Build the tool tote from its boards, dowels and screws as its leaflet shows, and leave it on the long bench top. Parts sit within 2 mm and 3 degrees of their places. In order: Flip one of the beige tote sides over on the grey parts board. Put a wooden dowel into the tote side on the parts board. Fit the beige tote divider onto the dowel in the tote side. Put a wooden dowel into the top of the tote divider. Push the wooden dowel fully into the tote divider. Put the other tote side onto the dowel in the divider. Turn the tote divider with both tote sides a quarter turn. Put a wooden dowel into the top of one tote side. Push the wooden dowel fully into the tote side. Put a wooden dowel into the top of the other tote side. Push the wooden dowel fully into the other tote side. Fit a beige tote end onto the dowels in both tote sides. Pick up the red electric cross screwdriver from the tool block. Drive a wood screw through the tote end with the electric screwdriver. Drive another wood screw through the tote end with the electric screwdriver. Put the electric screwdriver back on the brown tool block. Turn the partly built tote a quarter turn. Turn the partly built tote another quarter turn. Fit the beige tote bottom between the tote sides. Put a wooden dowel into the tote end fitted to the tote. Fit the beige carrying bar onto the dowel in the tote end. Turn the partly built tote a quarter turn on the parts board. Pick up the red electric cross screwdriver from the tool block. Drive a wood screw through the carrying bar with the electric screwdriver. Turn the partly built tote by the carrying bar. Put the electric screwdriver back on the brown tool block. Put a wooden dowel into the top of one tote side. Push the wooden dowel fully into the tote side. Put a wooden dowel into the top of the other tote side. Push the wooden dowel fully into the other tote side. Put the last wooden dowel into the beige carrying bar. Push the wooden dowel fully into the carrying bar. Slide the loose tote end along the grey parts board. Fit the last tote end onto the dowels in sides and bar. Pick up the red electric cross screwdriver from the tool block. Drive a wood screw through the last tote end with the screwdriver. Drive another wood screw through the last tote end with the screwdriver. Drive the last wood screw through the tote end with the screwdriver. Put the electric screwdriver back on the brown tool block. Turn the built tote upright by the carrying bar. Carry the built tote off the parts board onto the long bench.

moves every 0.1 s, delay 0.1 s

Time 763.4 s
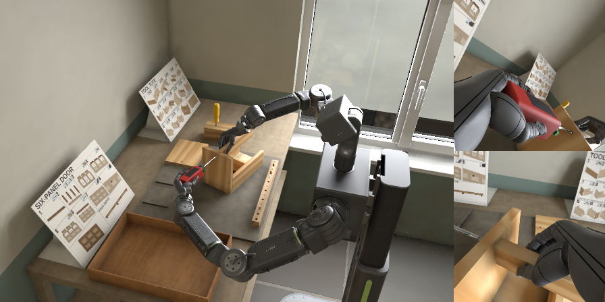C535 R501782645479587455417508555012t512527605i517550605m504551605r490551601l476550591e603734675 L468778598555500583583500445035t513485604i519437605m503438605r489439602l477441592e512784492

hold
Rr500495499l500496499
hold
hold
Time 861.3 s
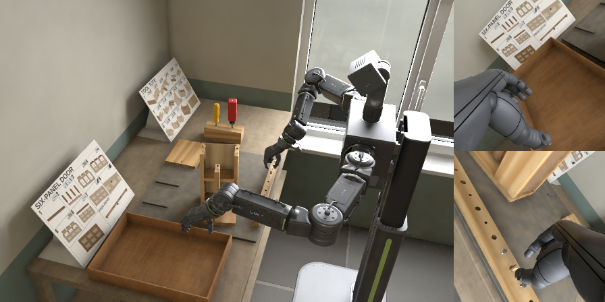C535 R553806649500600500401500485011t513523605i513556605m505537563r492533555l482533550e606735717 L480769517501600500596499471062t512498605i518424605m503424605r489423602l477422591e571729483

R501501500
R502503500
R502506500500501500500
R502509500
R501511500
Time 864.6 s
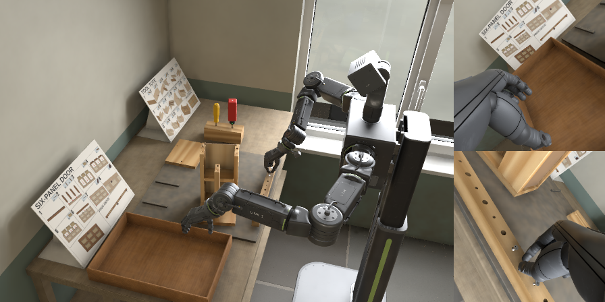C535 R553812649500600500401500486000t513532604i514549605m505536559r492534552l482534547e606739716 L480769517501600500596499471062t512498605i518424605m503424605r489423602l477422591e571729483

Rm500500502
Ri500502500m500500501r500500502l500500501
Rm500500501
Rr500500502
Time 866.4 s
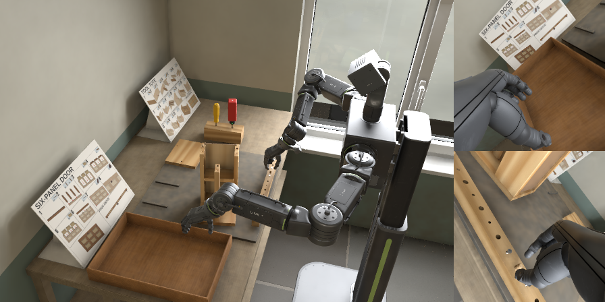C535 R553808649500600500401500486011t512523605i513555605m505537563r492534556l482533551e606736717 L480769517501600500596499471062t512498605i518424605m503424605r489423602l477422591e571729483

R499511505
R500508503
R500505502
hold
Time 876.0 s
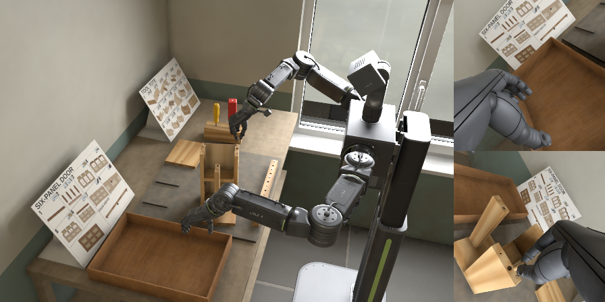C535 R513744614502600501405502469000t513529605i514545606m506537554r492536548l482534544e580700684 L479769517501600500596499471062t512498605i518424605m503424605r489423602l477422591e571729482

R501508500
hold
R502500501500500500500
hold
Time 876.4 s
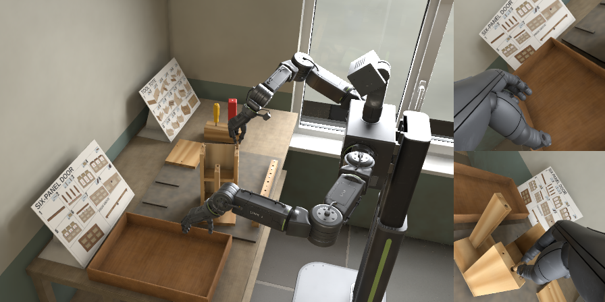C535 R512748614501600500405501468000t513529605i514545606m506537554r492536548l482534544e579702683 L480769517501600500596499471062t512498605i518424605m503424605r489423602l477422591e571729482

hold
R501500501499500501500
R501501502
R502503502498500502500
R502504502497500502500
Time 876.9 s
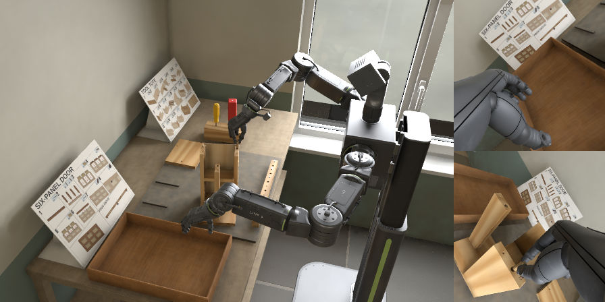C535 R512748614500600500405500468000t513529605i514545606m506537554r492536548l482534544e579702684 L480769517501600500596499471062t512498605i518424605m503424605r489423602l477422591e571729482

R502504502497500502500
R501504502
R501503501
hold
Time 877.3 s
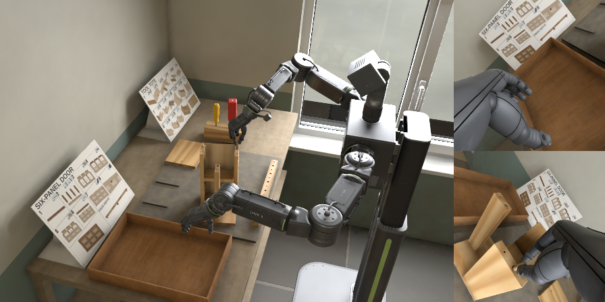C535 R512749614498600497405497468000t513529605i514545606m506537554r492536548l482534544e579704686 L480769517501600500596499471062t512498605i518424605m503424605r489423602l477422591e571729482

Rt501509497i501492497
R502500501
hold
hold
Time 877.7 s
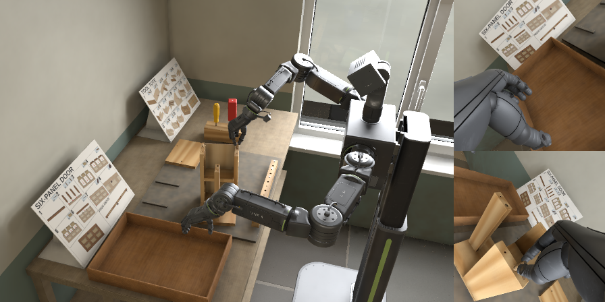C535 R512750614498600497405497468000t513530604i514546606m506537554r492536548l482534544e579704686 L479769517501600500596499471062t512498605i518424605m503424605r489423602l477422591e571729482

hold
hold
hold
R502501501
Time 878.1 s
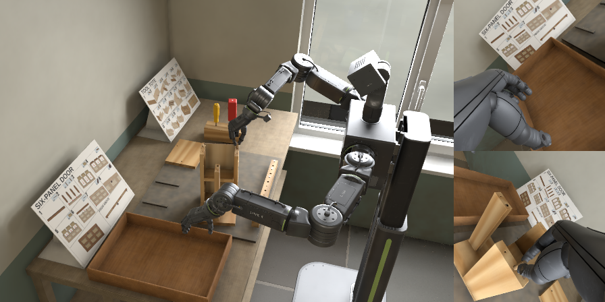C535 R512750614498600497405497468000t513530604i513546606m506537554r492536548l482534544e579704686 L480769517501600500596499471062t512498605i518424605m503424605r489423602l477422591e571729482

hold
R501502501
Rt501505499i501493498
Rt500502499i500498499
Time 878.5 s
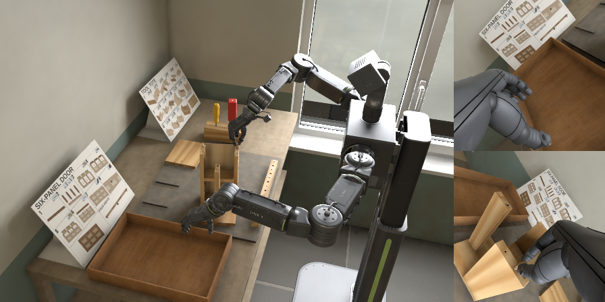C535 R512750614498600497405497468000t513530604i513546606m506537554r492536548l482534544e579704686 L480769517501600500596499471062t512498605i518424605m503424605r489423602l477422591e571729482

Rt500499500i500501500
Rt500499500i500501500
Rt500498500i500502500
R502499501t500498500i500502500
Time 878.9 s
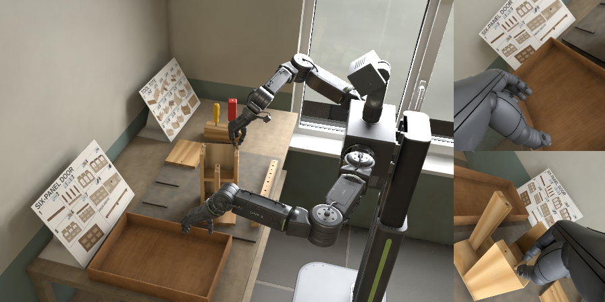C535 R512751614498600497405497468001t513529604i513547606m506537554r492536548l482534544e579704686 L480769517501600500596499471062t512498605i518424605m503424605r489423602l477422591e571729483

Rt500495500i499507500m500500501r500500501l500500501
R502499501500500501500t500492500i499510499m500499503
Rt500494500m500498504r500497503l501498503
Rt500497500m500500505r500498503l500499504
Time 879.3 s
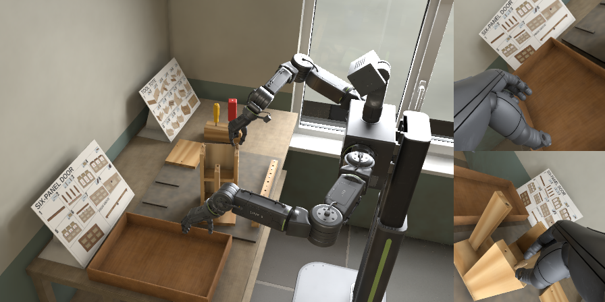C535 R512751614498600497405497468011t513522604i513555606m506536556r492536549l482534545e579704686 L480769517501600500596499471062t512498605i518424605m503424605r489423602l477422591e571729482

Ri500501500r500500502
Rm500501503r500500502l500500503
hold
R502496501m500500502r500500502
R502493501r500500502
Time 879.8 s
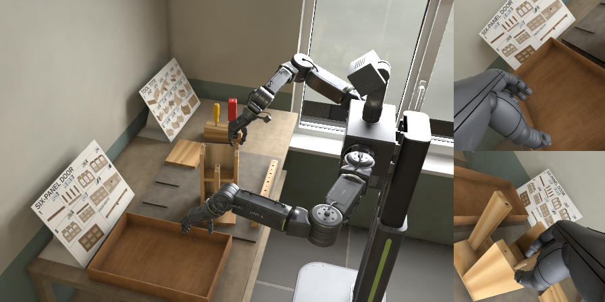C535 R512751614497600497405497468014t513521604i513558605m506536561r492534553l482533549e579704686 L480769517501600500596499471062t512498605i518424605m503424605r489423602l477422591e571729482

R503488501
R505486501501500499500
R509488502r500500501
R512492504502500498500e504491501
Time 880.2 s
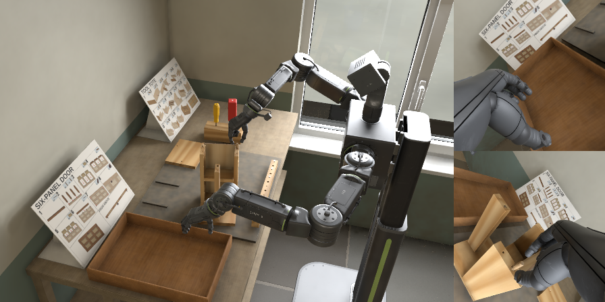C535 R513748615498600497405497468014t513521604i513558605m506536562r492534555l482533550e580703686 L480769517501600500596499471062t512498605i518424605m503424605r489423602l477422591e571729482

R512497504
R511500504502500499500
hold
hold
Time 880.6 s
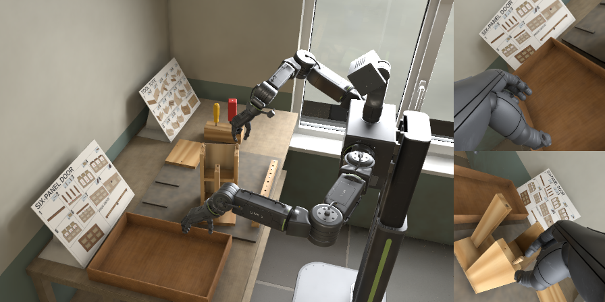C535 R516746615499600499405499468014t513521604i513558605m506536562r492534556l482533550e581700687 L480769517501600500596499471062t512498605i518424605m503424605r489423602l477422591e571729482

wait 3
R502500501
R502501500
R502503500
R502505500
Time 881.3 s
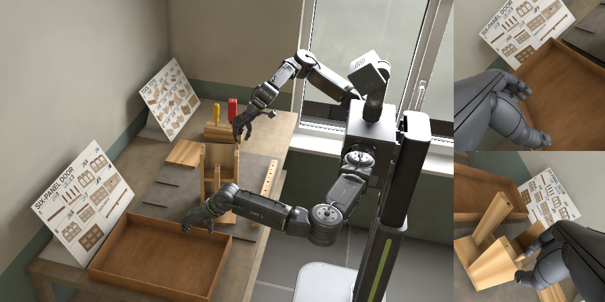C535 R517746616500600500405500468014t513521604i513558605m506536562r492534556l482533550e581700687 L480769517501600500596499471062t512498605i518424605m503424605r489423602l477422591e571729482

R502506501
R502506501
R502507501
R502507501
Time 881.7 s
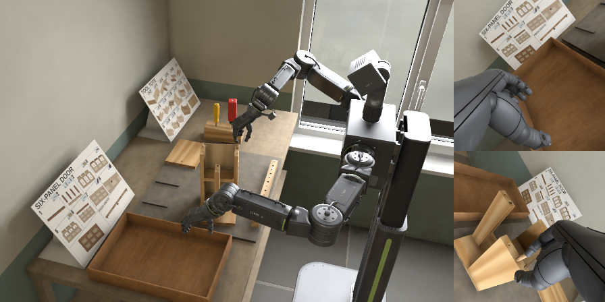C535 R517748615499600500405499468014t513521604i513558605m506536562r492534556l482533550e581701687 L480769517501600500596499471062t512498605i518424605m503424605r489423602l477422591e571729482

R502508501
R501509501
R501510501501500499500
R502510501
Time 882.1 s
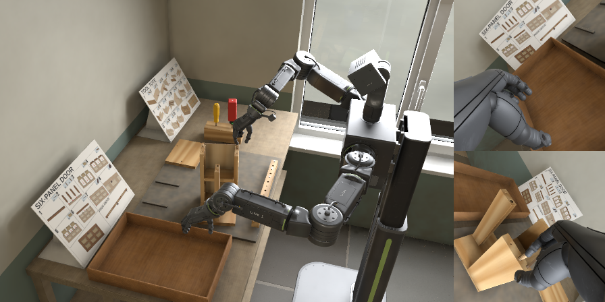C535 R517750615499600499405499468014t513521604i513558605m506536562r492534556l482533550e581702687 L480769517501600500596499471062t512498605i518424605m503424605r489423602l477422591e571729483

R502511501
R502512501
R502513502
R502513502
